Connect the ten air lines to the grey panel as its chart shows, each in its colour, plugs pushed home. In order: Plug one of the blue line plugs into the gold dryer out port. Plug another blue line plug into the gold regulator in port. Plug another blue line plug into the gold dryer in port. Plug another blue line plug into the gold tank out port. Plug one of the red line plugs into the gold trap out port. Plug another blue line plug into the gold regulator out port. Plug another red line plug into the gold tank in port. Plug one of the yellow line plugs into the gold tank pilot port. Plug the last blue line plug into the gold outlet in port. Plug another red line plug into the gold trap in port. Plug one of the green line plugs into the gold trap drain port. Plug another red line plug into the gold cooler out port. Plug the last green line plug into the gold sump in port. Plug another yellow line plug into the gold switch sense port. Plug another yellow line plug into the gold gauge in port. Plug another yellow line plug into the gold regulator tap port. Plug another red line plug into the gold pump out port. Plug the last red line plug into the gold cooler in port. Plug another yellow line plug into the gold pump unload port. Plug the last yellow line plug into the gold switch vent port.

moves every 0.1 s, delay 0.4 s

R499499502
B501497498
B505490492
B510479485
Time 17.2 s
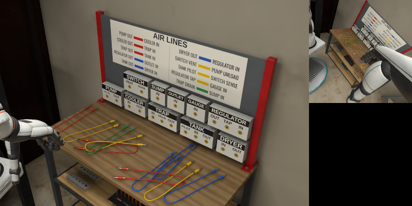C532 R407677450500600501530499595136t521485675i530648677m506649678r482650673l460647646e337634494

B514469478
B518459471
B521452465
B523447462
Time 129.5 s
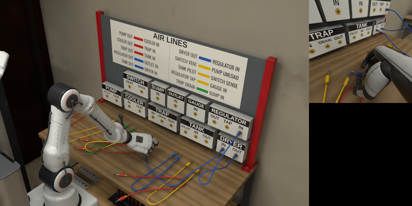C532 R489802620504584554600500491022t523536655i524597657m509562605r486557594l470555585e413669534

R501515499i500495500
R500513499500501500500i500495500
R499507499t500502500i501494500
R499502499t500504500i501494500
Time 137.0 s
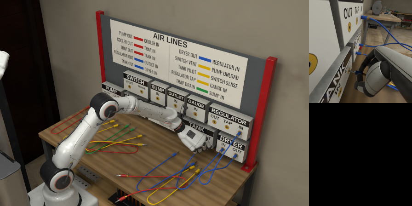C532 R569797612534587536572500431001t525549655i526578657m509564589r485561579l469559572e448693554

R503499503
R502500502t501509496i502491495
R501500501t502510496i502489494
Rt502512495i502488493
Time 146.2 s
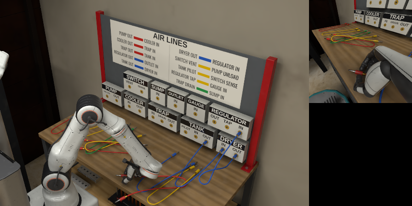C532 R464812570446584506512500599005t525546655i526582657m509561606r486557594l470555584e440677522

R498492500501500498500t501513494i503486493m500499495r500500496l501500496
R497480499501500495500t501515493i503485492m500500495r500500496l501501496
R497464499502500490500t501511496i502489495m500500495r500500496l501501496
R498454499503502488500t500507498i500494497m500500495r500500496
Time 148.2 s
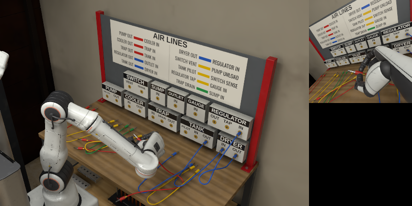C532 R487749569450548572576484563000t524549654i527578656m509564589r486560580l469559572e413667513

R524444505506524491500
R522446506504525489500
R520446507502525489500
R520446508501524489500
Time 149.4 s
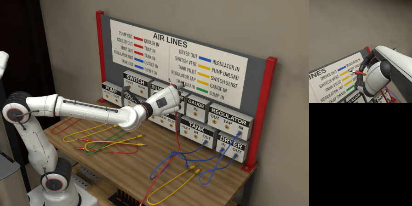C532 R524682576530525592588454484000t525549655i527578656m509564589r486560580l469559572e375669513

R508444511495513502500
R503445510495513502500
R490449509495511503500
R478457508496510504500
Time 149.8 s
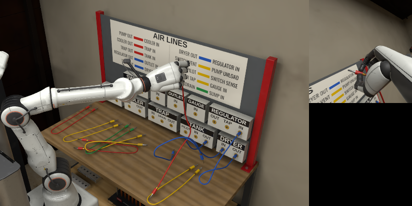C532 R533658581555530578578449464000t525549655i527578656m509564589r486560580l469559572e375669508

R472473505497507505500
R474489503498504505500
R486498502
R496500501499500501500
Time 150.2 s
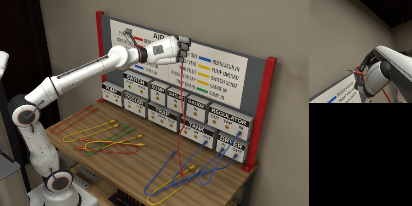C532 R535638585565537566574448456000t525549655i527578656m509564589r486560580l469559572e383668507

hold
Rt501511495i501490495r500501499l500500499
R500499500500499500500t501507497i500494497
hold
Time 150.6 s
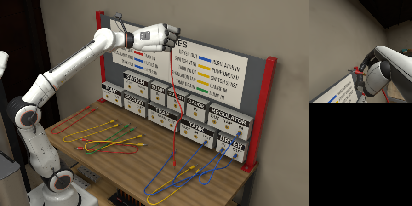C532 R524629586569544558573452451000t525549655i527578656m509564589r486560580l469559572e384668504

R500500500l501500500
R500500500
hold
hold
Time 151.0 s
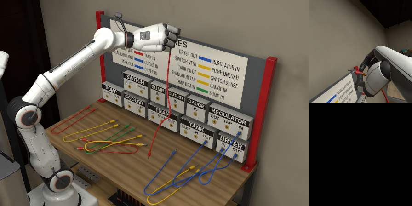C532 R524629586568545558573452452000t525549655i526578657m509564589r486561579l468560572e384668504

hold
hold
hold
hold
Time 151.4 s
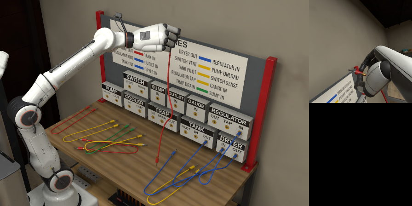C532 R524629586568545558573452452001t525549655i526578657m509564589r486561579l469560572e384668504

hold
hold
hold
hold
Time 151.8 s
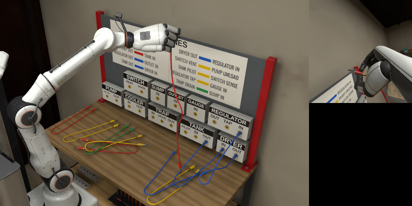C532 R524629586568545558573452452001t525549655i526578657m509564589r486561579l469560572e384668504

hold
hold
hold
hold
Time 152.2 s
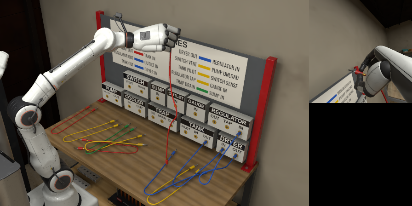C532 R524629586568545558573452452001t525549655i526578657m509564589r486561579l469560572e384668504

hold
hold
hold
Rt499507497
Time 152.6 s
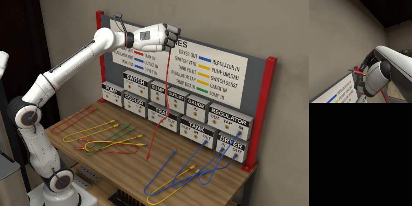C532 R524629586568545558573452452001t525549655i526578657m509564589r486561579l469560572e384668504

hold
hold
hold
hold
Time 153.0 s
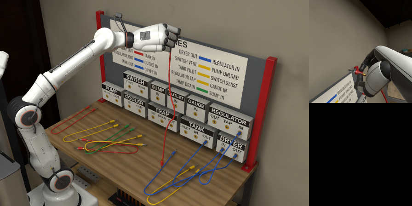C532 R524629586568545558573452452001t525549655i526578657m509564589r486561579l469560572e384668504

hold
hold
hold
hold
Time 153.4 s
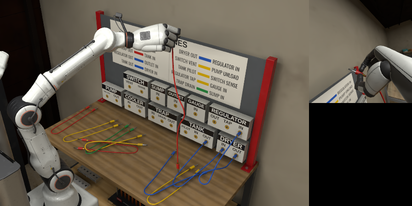C532 R524629586568545558573452452000t524549654i526578657m509564589r486561579l469560572e384668504

hold
hold
hold
hold
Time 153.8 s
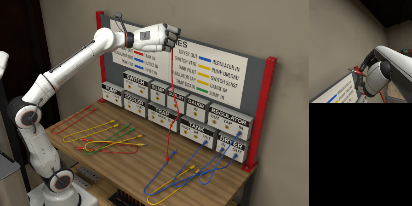C532 R524629586568545558573452452000t524549654i526578657m509564589r486561579l469560572e384668504

hold
hold
hold
hold
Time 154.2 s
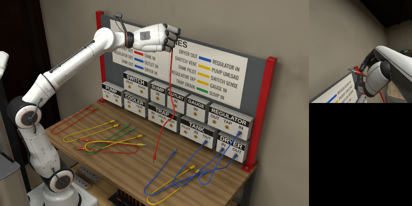C532 R524629586568545558573452452000t524549654i526578657m509564589r486561579l469560572e384668504

hold
hold
R493500506500498500500
R485500514500496500500
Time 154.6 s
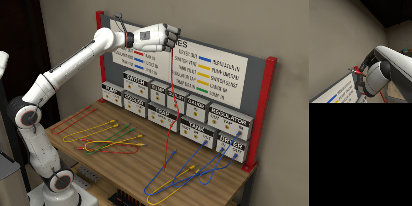C532 R524629586568545558573452452000t524549654i526578657m509564589r486561579l469560572e384668504

R476499523500494500500
R470500529500491500500t501507497i502492496
R465502533501489501500t501509496i502491495
R463502535502489501500t501510496i502489494
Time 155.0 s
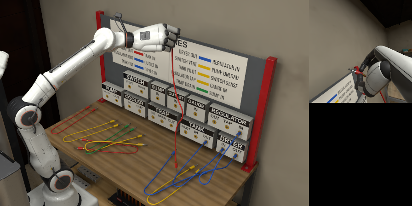C532 R523629588567545559574452453000t524549654i526578657m509564589r486561579l469560572e384668504

R461502538503488502500t501512495i502488493
R461504540504488504500t501513494i502487492
R459506542504487504500t502515493i503486491
R457508543503487504500
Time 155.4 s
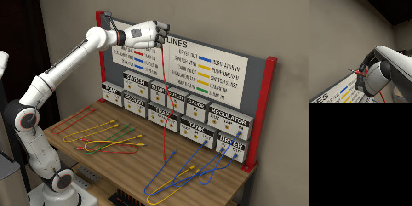C532 R510630600560544567579452461000t524549654i527578657m509564589r486561579l469560572e383669500

R457512545502487506500
R460519545502488507500t501514493
R466531543500489508500
R475542536498492509500
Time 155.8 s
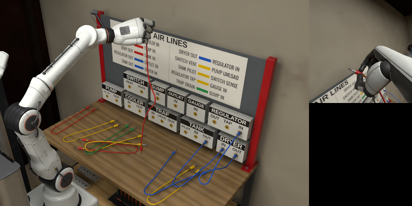C532 R494630615549542576585456470000t524549655i526578657m509564589r486561579l469560572e386669496

R492552521496498509500
R508560507495503510500
R519562497495506510500
R524559490495508509500t501513494i503487492
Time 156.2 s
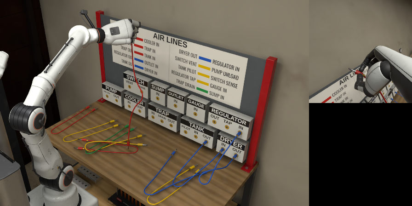C532 R473640637531544585593465484000t524550654i526578657m509564589r486561579l469560572e390668496

R526558487495509509500t501514493i503486491
R526558486495510509500
R525557486495511509500
R525559486495512508500
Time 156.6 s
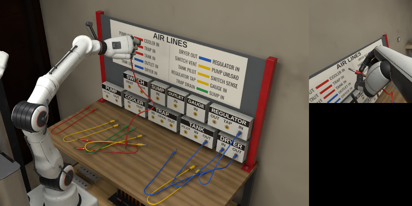C532 R473661642526551582596476484000t524550654i526578657m509564589r486561579l469560572e391668498

R524558488494512508500
R522559489494511508500
R519560491494510507500
R518563492494510507500
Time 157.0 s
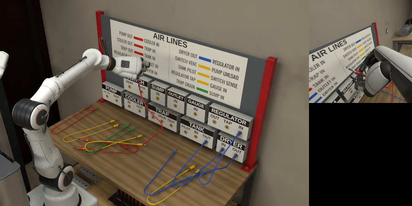C532 R486691636530561574595489470000t524550654i526578657m509564589r486561579l469560572e391667501

R515562495493510507500
R513562497493509507500
R512563499493508506500
R511563501493507506500t501513494i503487492
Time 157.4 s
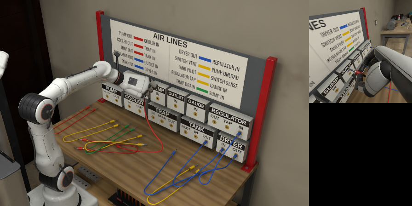C532 R496717630534570563590497456000t524550654i526578657m509564589r486561579l469560572e395666510

R510561504493507506500t501514493i503486491
R509560506493506505500
R509557510493505504500
R510553512494504503500
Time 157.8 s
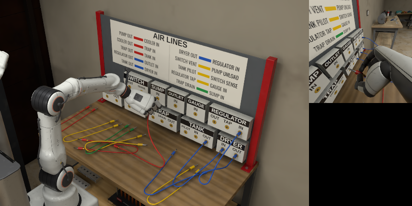C532 R502746629534579552583501445000t524550654i526578657m509564589r486561579l469560572e403667524

R512547516496503502500
R514541519498503501500
R518534523500503500500
R520526525501502500500
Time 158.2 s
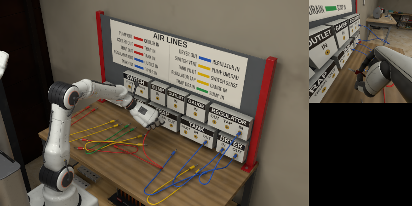C532 R506773631531586540578501437000t524550654i526578657m509564589r486561579l469560572e413672542

R518515521501501499500
R513506515502501499500
R506501508502500499500
R502498502
